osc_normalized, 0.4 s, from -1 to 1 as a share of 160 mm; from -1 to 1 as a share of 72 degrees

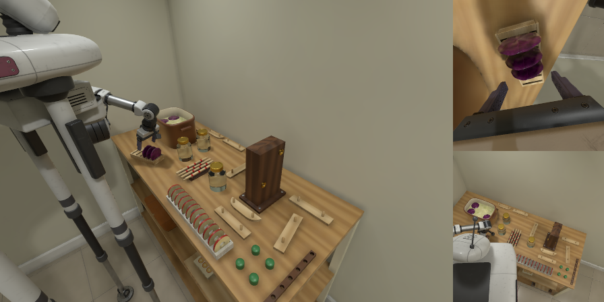R 543 108 899, 2 43 -90, -100 6 0, 90. Base. Camera -151 -748 1456, 75 40 -53, 44 -90 -4

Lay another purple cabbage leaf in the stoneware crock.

[-0.001, -0.008, -0.228, -0.005, -0.005, -0.003, -0.64, 0.000, 0.000, 0.000]
